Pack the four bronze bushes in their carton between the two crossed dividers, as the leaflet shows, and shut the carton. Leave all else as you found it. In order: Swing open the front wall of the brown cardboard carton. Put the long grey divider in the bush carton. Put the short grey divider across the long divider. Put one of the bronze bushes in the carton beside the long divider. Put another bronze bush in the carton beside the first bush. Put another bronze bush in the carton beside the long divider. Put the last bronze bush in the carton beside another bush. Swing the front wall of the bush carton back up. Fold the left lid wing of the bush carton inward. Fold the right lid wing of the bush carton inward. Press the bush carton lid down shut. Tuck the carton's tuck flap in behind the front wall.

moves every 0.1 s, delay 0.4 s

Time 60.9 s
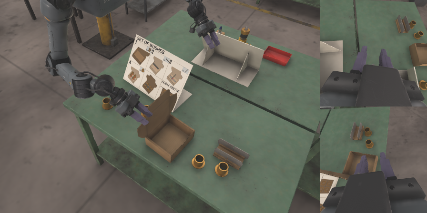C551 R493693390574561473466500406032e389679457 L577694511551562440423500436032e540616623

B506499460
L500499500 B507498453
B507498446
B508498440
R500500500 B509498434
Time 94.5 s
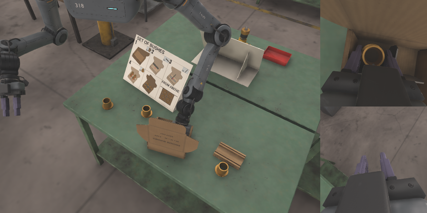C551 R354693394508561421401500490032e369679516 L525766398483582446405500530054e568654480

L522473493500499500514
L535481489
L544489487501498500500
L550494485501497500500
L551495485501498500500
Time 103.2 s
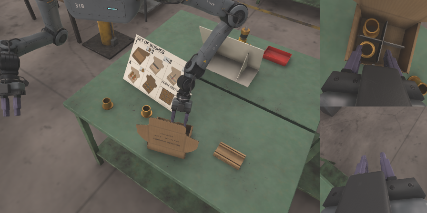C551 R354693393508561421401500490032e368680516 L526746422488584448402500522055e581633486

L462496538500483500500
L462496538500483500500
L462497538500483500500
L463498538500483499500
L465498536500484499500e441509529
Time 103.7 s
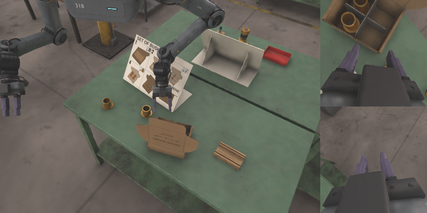C551 R354693394508561422401500490032e368679516 L505744443505584447400499490068e564648510

L470497530500486500500e453504520
L478498523500489500500e461498518
L488499512e476496513
hold
L501500499500500500500
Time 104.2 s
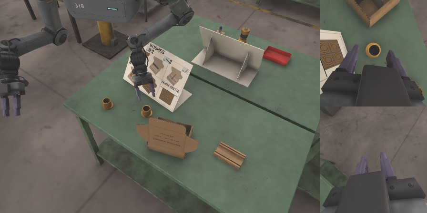C551 R354693394508561422401500490032e368680516 L485742463521585451408500460068e531657531

hold
L500502500
L503512495
L507523489
L509531485
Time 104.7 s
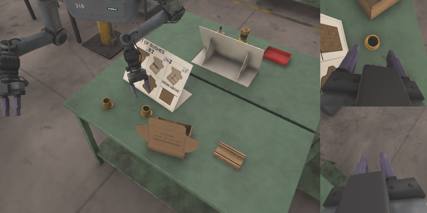C551 R354693394508561421401500490032e368680516 L480742467525585453411500453068e521656536

L509536484500500500493
L508535485
L506530489
L504522494
L502515497
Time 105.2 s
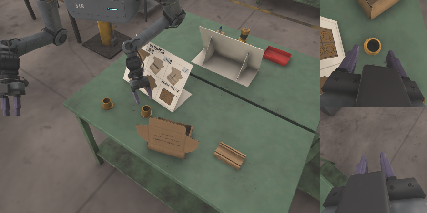C551 R354693394508561421401500490032e368680516 L484753462525585453411500454068e521660532

L500507498
hold
L500500500501500500500
L500500500501500500460
L500500500500500500460
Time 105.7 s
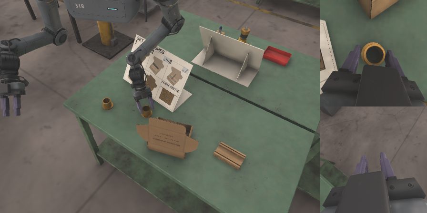C551 R354693394508561421401500490032e368680516 L486766458525584453411500454061e520666526

L500500500500500500460
hold
L500500500500500500460
L500500500500500500460
L500500500500500500490
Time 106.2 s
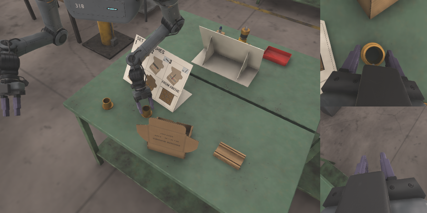C551 R354693394508561421401500490032e368680516 L486766458525585453411500454061e520666525

L500500500500500500490
L500500500500500500490
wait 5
L500490500
L501478500e509493505
L502464498499501500500e513490508
L503455494499503500500e514488509
L507459484500507500500e522490502
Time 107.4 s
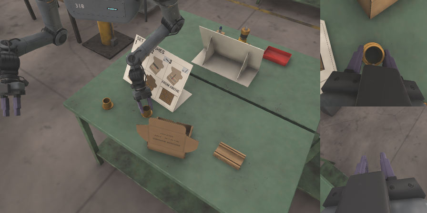C551 R354693394508561421401500490032e368680516 L486766458525585453411500454047e520666525

L512468471499512500500
L518479457499518500500
L521489449499522500500
L520494445499524500500
L518497444500524500500
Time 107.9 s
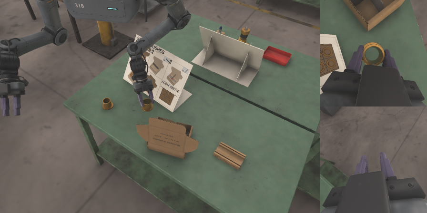C551 R354693394508561422401500490032e368679516 L488746453520585452408500461047e528661529

L517499444500524500500
L517499446500523500500
L515499455500520500500
L511500467500515500500
L506500483500508500500
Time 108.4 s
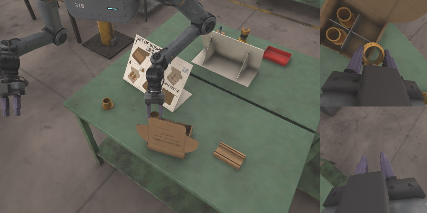C551 R354693394508561421401500490032e368679516 L499742421496585447400500507047e561655504

L503499494
hold
hold
L500505499
L499512499
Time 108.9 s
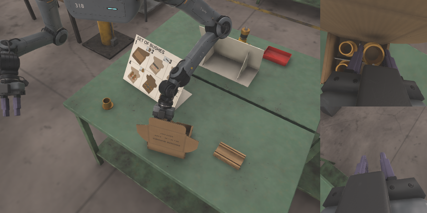C551 R354693393508561421401500490032e369679516 L504742407484585449405500530047e569651490

L499520499
L500526498
L500531499
L500533500e485516496
L500529501e487513495
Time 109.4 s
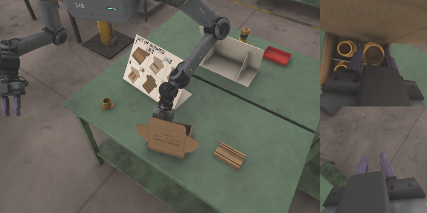C551 R354693394508561422401500490032e368679516 L504746406484585449405500530047e568652490

L501522500
L501514500
L500509500501500500510
L500504500500500500506
L500503501500500500500
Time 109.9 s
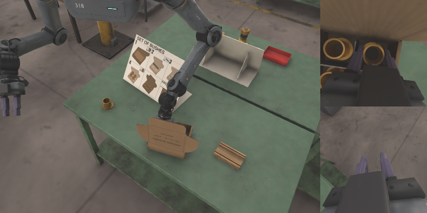C551 R354693394508561421401500490032e369679516 L504763406484585449405500530047e560661489

hold
hold
hold
hold
hold
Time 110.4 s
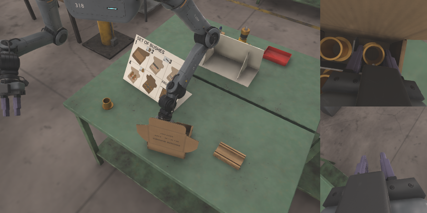C551 R354693394508561421401500490032e369679516 L505766406484585449405500530055e558662488

hold
L500490500
L500479500
L500468501
L496463504500501500514
L487467514500504500500
L477476524500506500500
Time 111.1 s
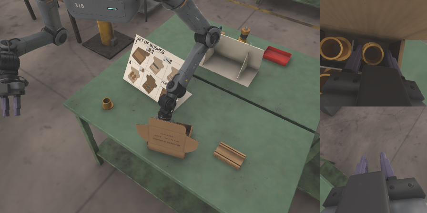C551 R354693394508561421401500490032e368679516 L504763406484585449405500530053e559662489

L467487535501509500500
L461494541500511499500
L458496544500512499500
L457497546501512500500
L458496545500512500500
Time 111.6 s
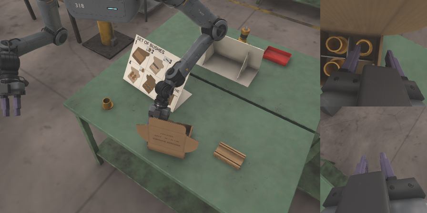C551 R354693394508561421401500490032e368679516 L497747414481585451407500536067e566654492

L458496545500512500500
L457497546500512500500
L458497545500512500500e481510515
L458497545501512500500
L459496544501512500500
